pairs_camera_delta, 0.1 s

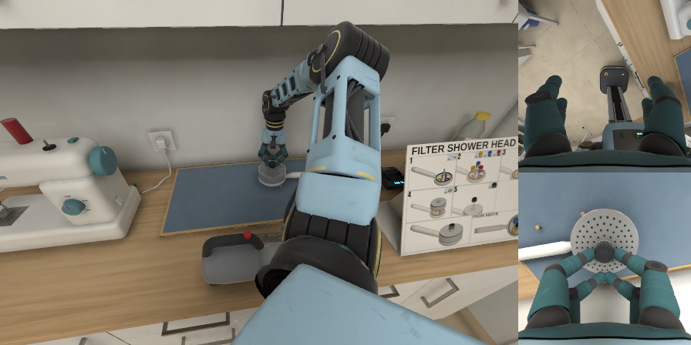R 51 -47 755, 0 77 63, -100 -6 7, 20, tips 19 -18 130, 19 18 130, -19 6 127, -19 -5 127. L -484 88 54, 0 77 64, 44 -58 69, 112, tips 19 66 131, 19 -66 131, -19 -66 131, -19 66 131. Base. Head -64 40. Camera 533, 0 -77 -64

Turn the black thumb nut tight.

R: position x=+11 y=+5 z=-2 rotation rx=+0.4 ry=+28.8 rz=+24.1 grip=-14 thumb thumb_x=+0 thumb_y=+18 thumb_z=-8 index index_x=+0 index_y=-28 index_z=-13 middle middle_x=+0 middle_y=-16 middle_z=-9 ring ring_x=+0 ring_y=+16 ring_z=-9 | L: position x=+0 y=-1 z=+1 | base forward=+0 left=+0 turn_left=+0.0 | head pan=+0.1 tilt=+0.0
